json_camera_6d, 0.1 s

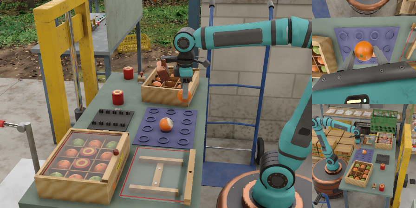R 116 -46 1420, 1 89 45, 5 45 -89, 55. Base. Camera 1570, -2 -89 -46
{"arm": {"position": [0.116, -0.046, 1.420], "rotation": [0.999, -0.032, 0.036, 0.046, 0.451, -0.892], "gripper": 0.055}, "base": [0.000, 0.000, 0.000]}

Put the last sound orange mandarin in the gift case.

{"arm": {"position": [0.123, -0.081, 1.490], "rotation": [0.996, -0.058, 0.071, 0.090, 0.454, -0.886], "gripper": 0.052}, "base": [0.000, 0.000, 0.000]}
